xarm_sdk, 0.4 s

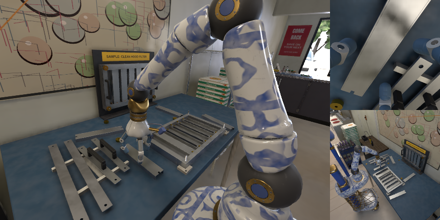R 455 28 910, -1 2 -100, 0 100 2, 78, tips 0 -47 147, 40 23 147, -40 24 146. Base. Camera 77 333 1301, 59 -71 -39, -75 -66 7
arm.set_servo_cartesian([454.5, 28.1, 909.9, 178.9, -0.3, 179.7])
arm.set_gripper_position(464)
arm.move_thumb(0.0, -47.3, 146.8)
arm.move_index(40.4, 23.2, 146.7)
arm.move_middle(-40.1, 23.5, 146.5)
base.move(0.0, 0.0, 0.0)

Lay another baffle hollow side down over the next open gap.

arm.set_servo_cartesian([455.6, 28.9, 887.0, 178.8, -0.3, 179.8])
arm.set_gripper_position(468)
arm.move_thumb(0.0, -48.0, 146.8)
arm.move_index(40.4, 23.2, 146.5)
arm.move_middle(-40.4, 23.8, 146.2)
base.move(0.0, -0.1, 0.0)
